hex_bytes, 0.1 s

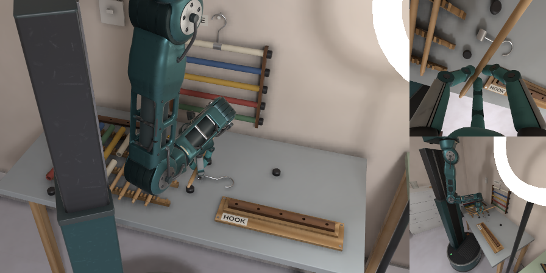R 2 926 966, 7 99 10, 94 -3 -34, 16, tips 0 -14 155, 15 9 154, -15 8 153. Base. Camera 1759, 1 64 76, 100 -2 0

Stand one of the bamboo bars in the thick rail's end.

8639227D07BB89D858FF0800800800800800800800800800800800800
